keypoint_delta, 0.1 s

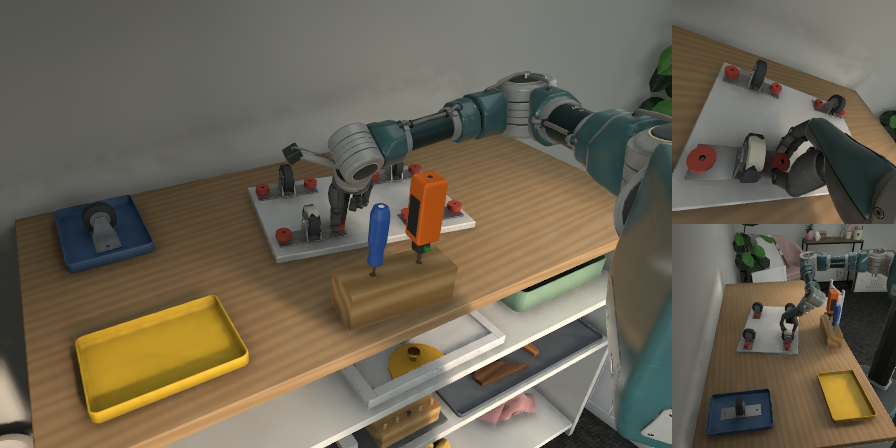R 16 517 823, -9 100 1, 10 0 100, 22, tips 18 29 124, 23 66 125, 6 66 125, -10 40 64, -21 39 58. Base. Camera 557, 1 54 84, 100 -3 0

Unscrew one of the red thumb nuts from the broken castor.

R501500506516499507487499472t500524491i499491497m500488495r500500497l501500498 B500500500
